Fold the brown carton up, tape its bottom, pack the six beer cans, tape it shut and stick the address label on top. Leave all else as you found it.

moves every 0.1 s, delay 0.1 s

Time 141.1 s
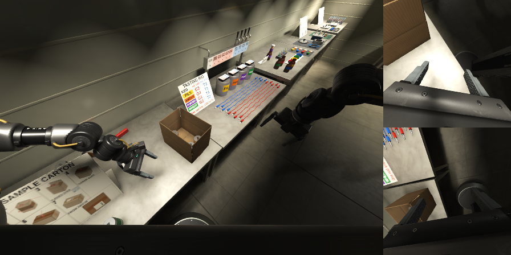C550 R593618337484597518566524428109e646534283 L452649306559581501500501400085e356566285 E500550

L457515451501503502500
L457514451501503505500
L458513450501504507500
L458513449500504511500
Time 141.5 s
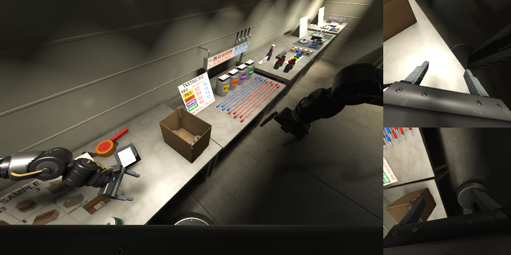C550 R593618337484597518566524428109e646534283 L434656285555583500495503400085e345565261 E500550

L459514449500504514500
L462519450501505518500
L467524456501505520500
L479524472500503515500
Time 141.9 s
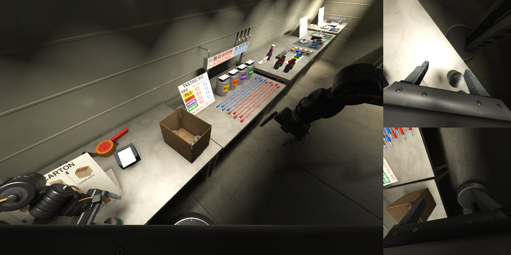C550 R593618337484597518566524428109e646535284 L417663263535594498488502401085e342564248 E500550

L490521487499502508500
L496515496499501504500
L499509499500500502500
L500504499
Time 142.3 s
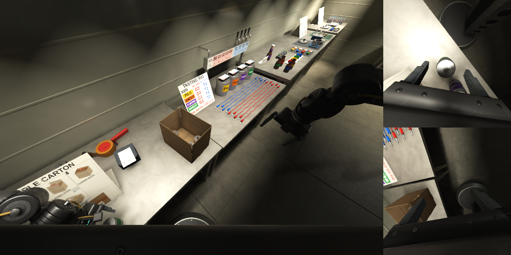C550 R593618337484597518566524428109e645534283 L412670257524597496485500401085e343567251 E500550

hold
hold
hold
hold
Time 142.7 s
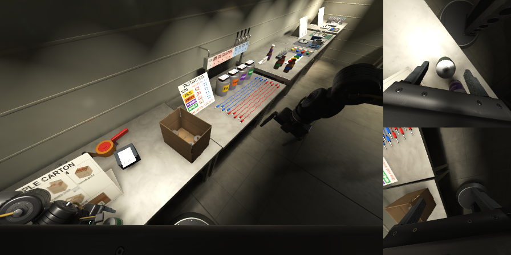C550 R593618337484597518566524428109e645534283 L412671257524597497486500401085e343568252 E500550

hold
L500515499
L500530499500500500487
L499535499
